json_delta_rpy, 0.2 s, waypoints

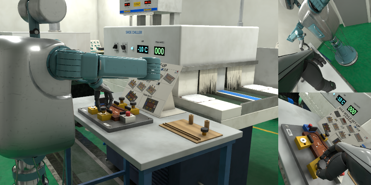R 362 -60 83, 0 0 -100, 100 9 0, 36, tips 14 21 124, 24 73 125, 6 72 125. L 419 423 152, 0 0 -100, 43 90 0, 64, tips 15 -7 124, 21 -87 126, 4 -86 125. Base. Camera -454 -997 442, 74 64 -23, 66 -75 1

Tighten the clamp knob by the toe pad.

{"right": {"position": {"x": -0.6, "y": -0.6, "z": -0.6}, "rotation": {"roll": -0.2, "pitch": 0.2, "yaw": 1.8}, "grip": 0.41, "thumb": {"thumb_x": 0.6, "thumb_y": -2.1, "thumb_z": 0.0}, "index": {"index_x": 0.0, "index_y": 0.6, "index_z": 0.0}, "middle": {"middle_x": 0.5, "middle_y": 1.8, "middle_z": 0.0}}, "left": {"position": {"x": -0.2, "y": -0.1, "z": 0.3}, "thumb": {"thumb_x": 0.1, "thumb_y": 0.0, "thumb_z": 0.0}, "index": {"index_x": 0.0, "index_y": -0.4, "index_z": 0.0}, "middle": {"middle_x": 0.1, "middle_y": 0.3, "middle_z": 0.0}}}
